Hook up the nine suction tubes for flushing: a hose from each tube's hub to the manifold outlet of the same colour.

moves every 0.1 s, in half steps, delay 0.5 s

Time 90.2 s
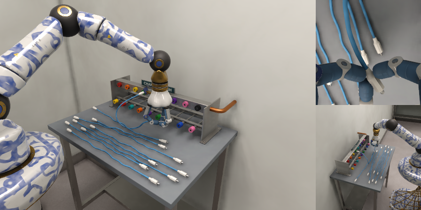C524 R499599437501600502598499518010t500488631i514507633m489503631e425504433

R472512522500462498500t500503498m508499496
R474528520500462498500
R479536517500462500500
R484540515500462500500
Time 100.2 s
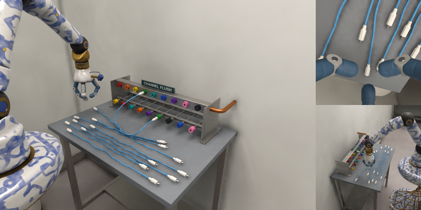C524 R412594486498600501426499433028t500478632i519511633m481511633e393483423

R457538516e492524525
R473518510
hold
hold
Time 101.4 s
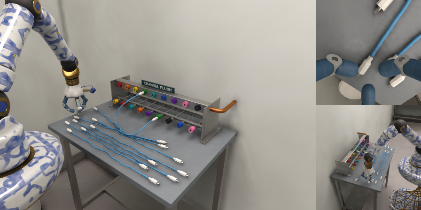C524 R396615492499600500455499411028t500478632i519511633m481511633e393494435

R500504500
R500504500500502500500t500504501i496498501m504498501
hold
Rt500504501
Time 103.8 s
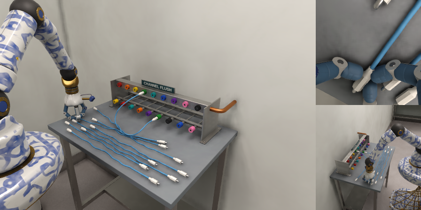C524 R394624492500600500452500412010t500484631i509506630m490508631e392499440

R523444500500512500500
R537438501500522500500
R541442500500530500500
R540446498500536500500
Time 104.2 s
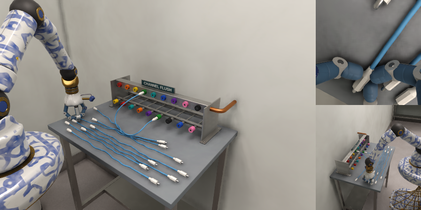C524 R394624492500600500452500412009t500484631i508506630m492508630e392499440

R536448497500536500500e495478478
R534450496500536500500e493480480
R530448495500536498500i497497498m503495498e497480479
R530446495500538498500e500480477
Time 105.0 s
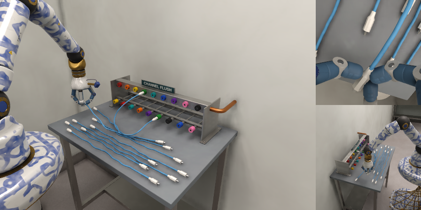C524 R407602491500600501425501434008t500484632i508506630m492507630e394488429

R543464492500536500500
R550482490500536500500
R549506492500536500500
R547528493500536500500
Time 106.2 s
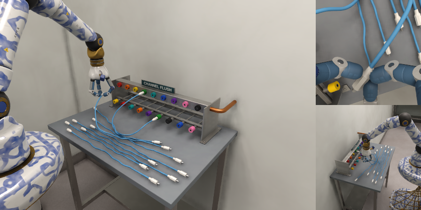C524 R431591487502600501401501513008t500484632i508506630m492507631e398485425

R552540513502532500500
R558536523502528500500t500507497i496496498m504495497
R551528527500518500500
R537516526
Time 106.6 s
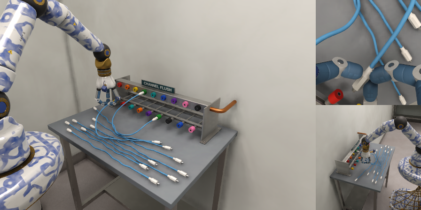C524 R439602487502600502408501539008t500484632i508506630m492507631e401491432

R521506516t500508496i496496497
hold
hold
Rm505494496
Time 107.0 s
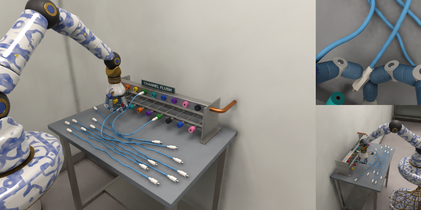C524 R450611490502600502421500561008t500484633i508506630m492507631e407500438

hold
hold
R500498506502500500500
R500498515
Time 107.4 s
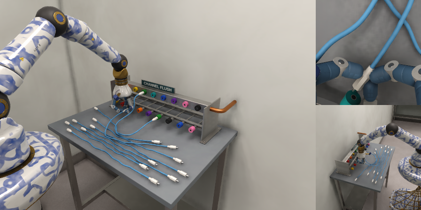C524 R455614493502600502422501563008t500485633i507506631m492508631e410505441

R503498513
R504498509
R505498503
R507498504
hold
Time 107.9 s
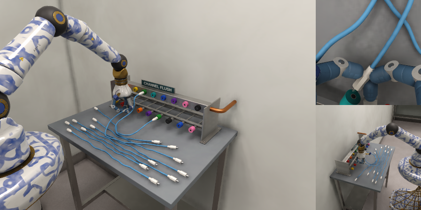C524 R455613494502600503422500563008t500485633i507506631m492508631e410505441

hold
hold
R505498505t500512493i490493492m509491492
R507496506t500517488i484489485m515487485
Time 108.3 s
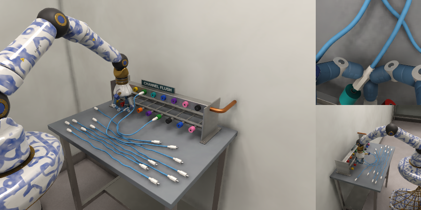C524 R455613496502600503423500563008t500485633i507506631m493508631e411507441

R510498511t500518487i482488483m516486483
R513498516t500518487
R514498518m514486484
R515496520
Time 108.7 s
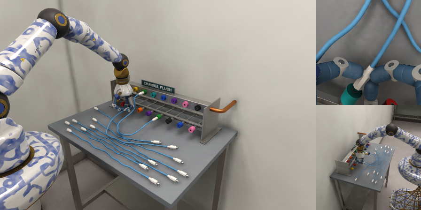C524 R456613496502600503423500563008t500485633i508506631m493508631e411507441

hold
R511498513
hold
hold
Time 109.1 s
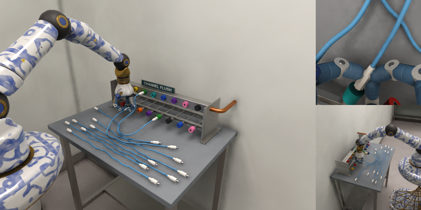C524 R457613497502600502423500563006t500486633i508506631m497508630e412508442

R506498508t500516490i484490487m510488488
R501498502t500514491i486491489m508489490
R497498497t500512492i488492491m506490492
R493498494t500511493i490493492m505491493
Rt500510494i492493493m505491494
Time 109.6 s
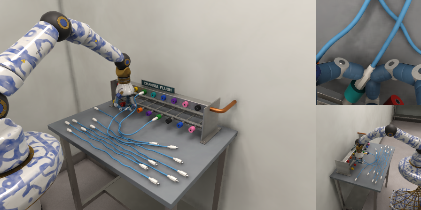C524 R457613498502600503423500564006t500486633i509506631m497508630e412509442

Ri493494494m505492494
Rt500509495i494494495m505492495
Rm504492495
R495500495m505494495
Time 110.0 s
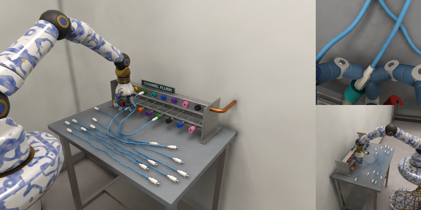C524 R457613497502600503423500563006t500485633i507506631m496508631e412508442

Rt500505496i499497497m501496497
R493500494t500498498i506501500m493501500
R492500492t500494499i512504501m488504501e489496501
R492498492t500493500i513505502m488503502
R494496492t500494500m490502502
R494494490t500496500i504502501m496500501
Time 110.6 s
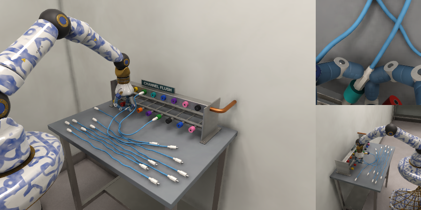C524 R457613497502600503422500563007t500485634i506506631m494508631e412507441

R488480483t500497500
R482462473500502500500
R485442461500510500500t500499500
R492426451500518500500
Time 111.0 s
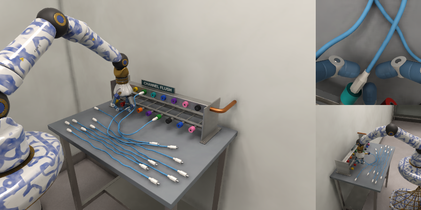C524 R455613496502600503422500563025t500479633i517510632m483511632e410507441

R511416447498524501500t500501500i499500500
R532418448498530501500
R553432443498534501500t500502500e504472468
R567448438500534502500e515484475
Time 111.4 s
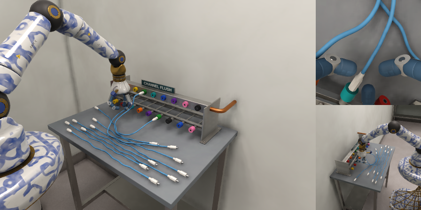C524 R453607491502600504423499564030t500476633i520511633m481511633e408501438

R574466434500534502500
R579480431498534501500
R580492429498534501500
R578500429500534502500
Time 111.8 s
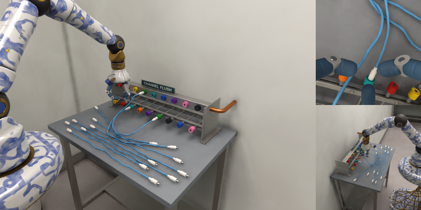C524 R457590480503600503438499578029t500477633i519511633m481511633e405489428

R578510429500534502500
R577520431498534500500e542522504
R571538438498534500500e545530511
R564556444500534500500
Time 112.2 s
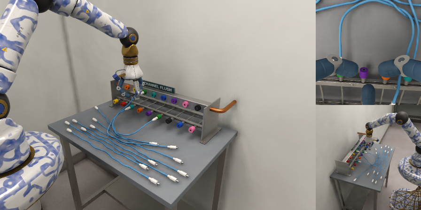C524 R473583465502600502460499591028t500478632i519511633m481511633e409486423

R556572450500534500500
R548580456500534500500
R548580458500528500500
R549574454498522500500
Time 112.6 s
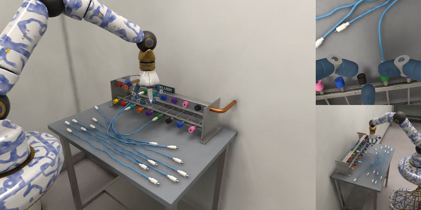C524 R490587450501600501485499599028t500478632i519511633m481511633e419489422

R546556458498514500500
R535536468500506500500
R519518482
hold
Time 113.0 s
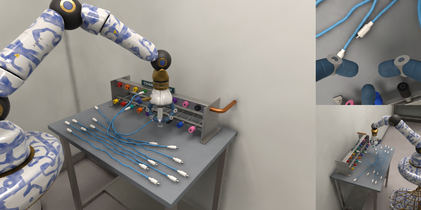C524 R501603439500600501510499600028t500478632i519511633m481511633e430498424

hold
hold
R500514500500498500500e500510508
R498528500500494500500
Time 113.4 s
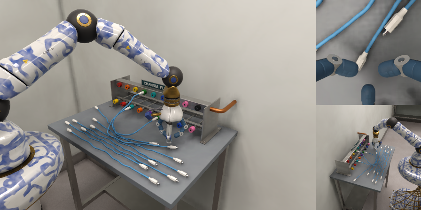C524 R510614431500600500519500598028t500478632i519511633m481511633e441508423

R498538501500494500500
R498538500500494498500
R500532500
R500522500
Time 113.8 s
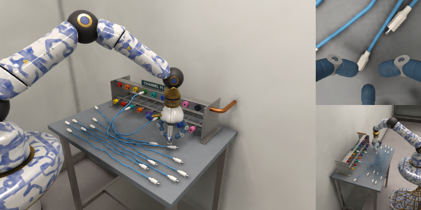C524 R510614431500600500518500598028t500478632i519511633m481511633e442508423

R500510500
hold
R500502500t500502500i498498500m502499500
Rt500504500i496497500m504498500
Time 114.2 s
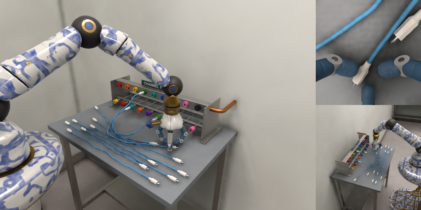C524 R510622431501600500514500599028t500478632i519511633m481511633e443512424

Rt500504500m504498500
Rt500504500i496498500m504498500
Rt500503500i496498500m504498500
Rt500498500i496498500m504498500
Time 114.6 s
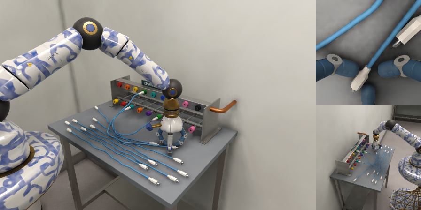C524 R510624431501600500514500599028t500478632i518511632m481511632e444513424

Ri496498500m504497500
Ri496498500m499500500
Ri496498500
Ri496498500m498501500
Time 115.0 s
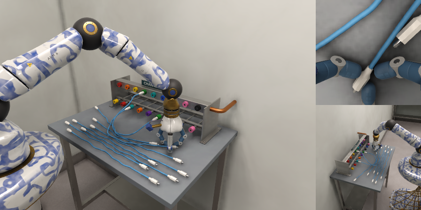C524 R510624431501600500514500599018t500482632i514508632m485509632e444514424

Ri496498501
Rt500501500i500499500m501499500
Rt500504499i499499498m503498498
Rt500506498i497497496m506496497
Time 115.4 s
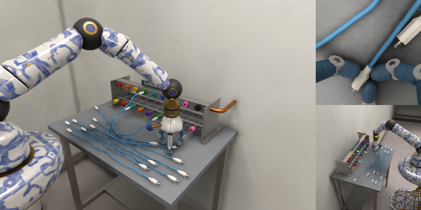C524 R510624431501600500514500599014t500480632i509506632m487508632e444514424

Rm505497497
Rt500505498i496496497m505497498
Rm503497498
hold
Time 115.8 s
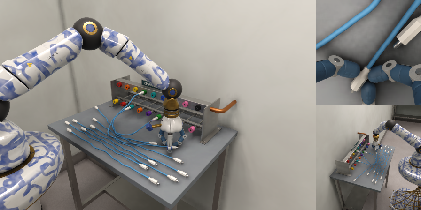C524 R510624431501600500514500599013t500480632i507504632m486508632e444513424

hold
R498482500t500506497i496495497m503497498
R496458501502498500500
R488432505502494500500
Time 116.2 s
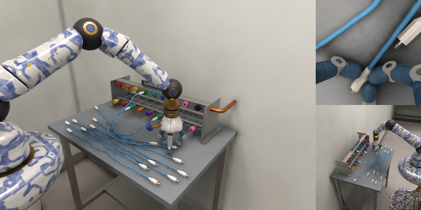C524 R510624431501600500514500599009t500482632i506504631m490507631e444514424

R478416507504492501500t500506497i494495496m505496497
R459412508506486501500e453432482
R443418504508480502500e444428478
R422446499510476500500
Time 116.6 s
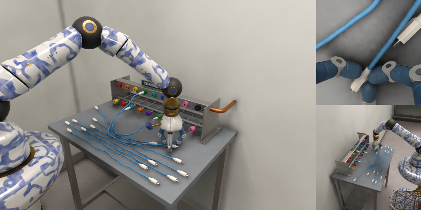C524 R510621431501600500514500599008t500482632i505504631m490507631e444513424

R405476493510476500500
R398498487510476500500
R396512486510476500500
R396518486511476499500
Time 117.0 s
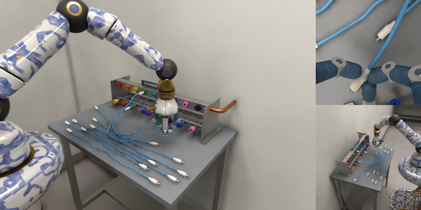C524 R503604433501600504505496600007t500482632i505504632m491506630e436500421

R396518488511476499500
R395510498511476499500
R400500512511476499500
R413484536511478497500
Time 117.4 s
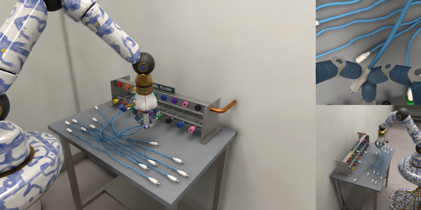C524 R483600431500599512487488598007t500482632i505504632m491506630e424485412

R436472556511478497500
R486466571511476497500
R534464577511476497500e505508520
R566466572511478497500e521518530
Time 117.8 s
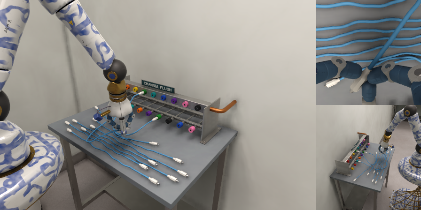C524 R460603430500598520469480593007t500482632i505504632m491506630e416476402

R576470567512478495500
R581472564514478493500
R580476566515478491500
R575484570513478491500
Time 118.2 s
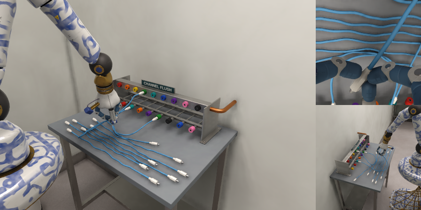C524 R451596443499596528453475585007t500482632i505504632m491506630e409473398

R567494577512480493500
R550514581510484494500
R531528580508490494500
R520526567
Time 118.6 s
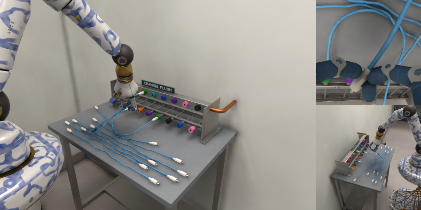C524 R468590458497593536438470573007t500482632i505504632m491506630e415477404

R517518546e513530532
R511508523
R504502507
hold
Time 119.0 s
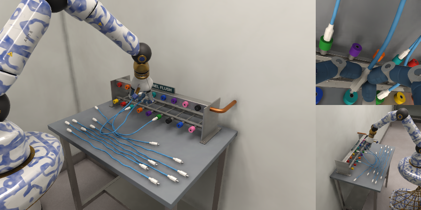C524 R480591475496591541427469561007t500482632i505504632m491506630e426486412

hold
R500500506
R501498513
R501498511
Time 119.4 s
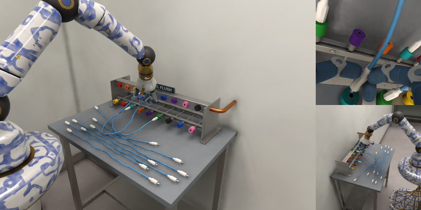C524 R483594484497590542426469560007t500482632i505504632m491506630e429493418

R504498507
R505498505
hold
R504496501t500505498i496496497m502497499
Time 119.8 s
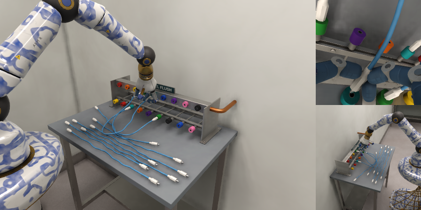C524 R483594484497590543426469560007t500482632i505504632m491506630e429493419

R506492500t500506497i495496496m503497498
R507488498t500507497
R507488498i493495494m504496496
R506490500
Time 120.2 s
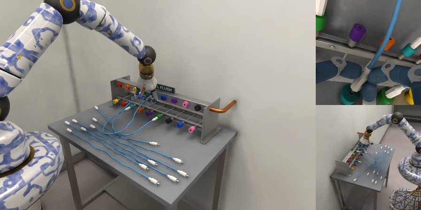C524 R484594486497590543426469560007t500482632i505504632m492506630e430494420

Rm504495496
hold
R504498501
Rt500509495i491494493m506493495
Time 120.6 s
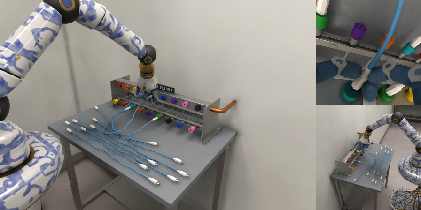C524 R484592486497590543426469560007t500483633i505505632m492507631e430494419

R505496503t500514491i485490486m512490488
R507494506t500517488i481488481m516487483
R510494511
R513496514t500517489i480487480
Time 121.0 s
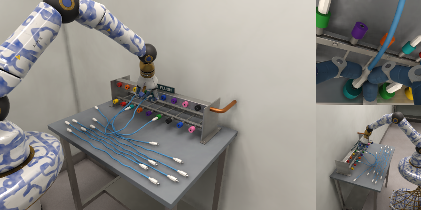C524 R485592485497590543426469560007t500483633i505504632m492507631e430493419

R516496517i480487481
R518496519m515487484
hold
R515498516
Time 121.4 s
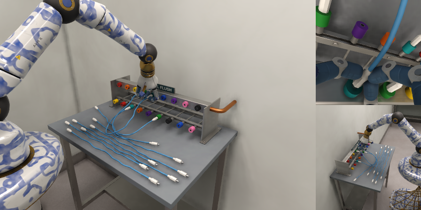C524 R485592486497590542427469560005t500484632i505505632m494507631e430493419

hold
hold
R505498505
R502498500t500514491i482489484m511489487
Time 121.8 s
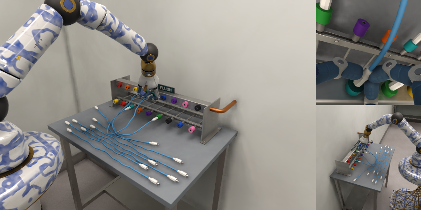C524 R486591487497590543427469560005t500484632i506504632m495507631e431495420

R499498498t500512493i485490487m509491490
R495498495t500510494i487491489m507492491
R495498495t500509495i489492491m506492493
Ri490492492m506493494
